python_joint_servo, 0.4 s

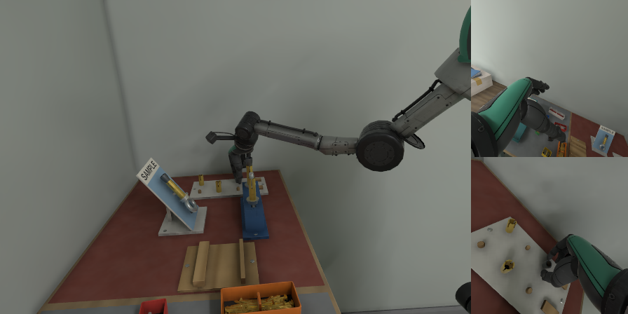R joints 31 22 24 66 -21 -76 50, 491 -615 26, 0 -1 -100, 18 -98 1, 14, tips 15 26 124, 15 68 125, 6 43 74, -10 40 66, -21 39 60. L joints 100 52 -38 131 71 -102 117, 393 118 569, 49 -63 -60, -82 -56 -8, 96, tips 15 12 123, 21 -106 124, 4 -106 125, -13 -107 122, -28 -104 102. Torso joints 308. Base. Camera 532 255 398, -4 -94 -33, -100 7 -7
right.servo_j([0.548, 0.391, 0.424, 1.158, -0.371, -1.322, 0.868])
right.gripper.move(0.014)
right.move_thumb(0.015, 0.026, 0.124)
right.move_index(0.015, 0.068, 0.125)
right.move_middle(0.006, 0.043, 0.074)
right.move_ring(-0.010, 0.040, 0.066)
right.move_little(-0.021, 0.039, 0.060)
left.servo_j([1.739, 0.915, -0.656, 2.283, 1.234, -1.779, 2.041])
left.gripper.move(0.096)
left.move_thumb(0.015, 0.012, 0.123)
left.move_index(0.021, -0.106, 0.124)
left.move_middle(0.004, -0.106, 0.125)
left.move_ring(-0.013, -0.107, 0.122)
left.move_little(-0.028, -0.104, 0.102)
torso.move(0.308)
base.move(0.000, 0.000, 0.000)

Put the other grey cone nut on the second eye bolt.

right.gripper.move(0.003)
right.move_thumb(0.015, 0.034, 0.124)
right.move_index(0.015, 0.059, 0.125)
right.move_middle(0.006, 0.044, 0.075)
